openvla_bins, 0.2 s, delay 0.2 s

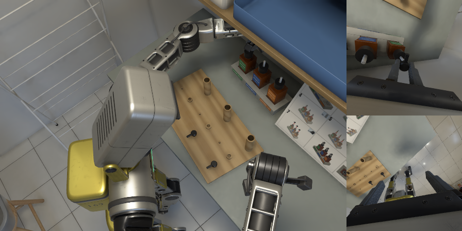R 222 206 817, 13 46 88, 12 87 -48, 110. L 312 -282 1257, -9 13 99, -52 -85 6, 24. Base. Camera 2049, -13 -47 -88

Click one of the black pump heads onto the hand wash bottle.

128 128 128 128 128 128 255 127 126 129 128 128 128 32 128 128 128
